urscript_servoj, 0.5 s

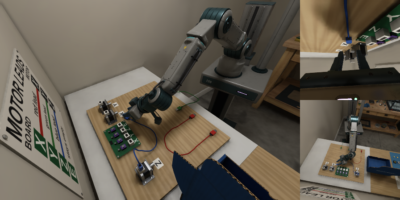R joints 7 55 2 73 -67 53 -67, 731 -233 924, 19 -74 -65, 97 25 0, 34. Torso joints 523. Base. Camera 977 163 1397, -53 -52 -67, -66 75 -5
servoj([0.1305, 0.9684, 0.0385, 1.2778, -1.1622, 0.9253, -1.1744])
rq_move(177)
set_torso([0.523])
set_base([0.000, 0.000, 0.0000])

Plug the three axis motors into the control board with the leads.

servoj([0.1378, 1.0315, 0.0420, 1.2720, -1.2017, 0.9104, -1.1086])
rq_move(200)
set_base([0.000, 0.000, 0.0002])
